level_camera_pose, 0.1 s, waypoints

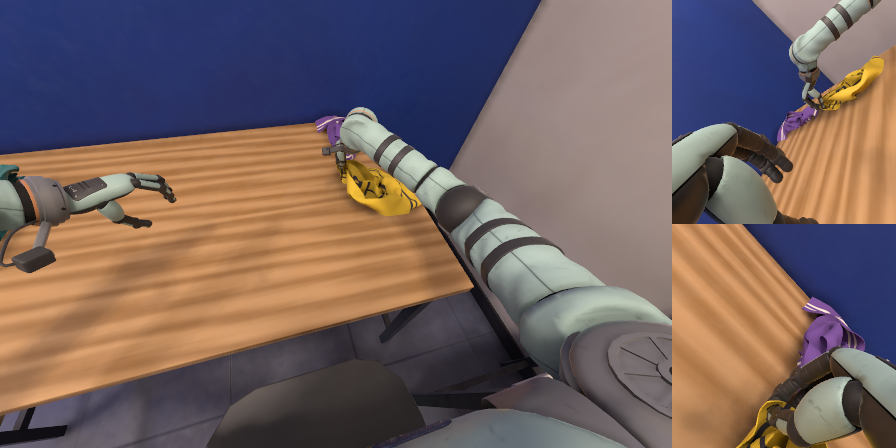R 35 480 580, 1 100 -4, -19 4 98, 0, tips 14 41 102, 19 47 105, 3 46 104. L -305 334 271, 20 94 28, -54 34 -77, 44, tips 12 -11 104, 18 -67 105, 3 -67 105. Base. Head -15 45. Camera 1338, 3 80 60, 100 -4 0
R509620395501600496481504598000t500500500i500500500m500500500 L424584318520594528446534423044t500500500i500500500m500500500 B500500500 E500500

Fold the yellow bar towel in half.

R507614392501600495484505599000t501512495i497489495m500498498 L424584318520594528447534423044 E501500
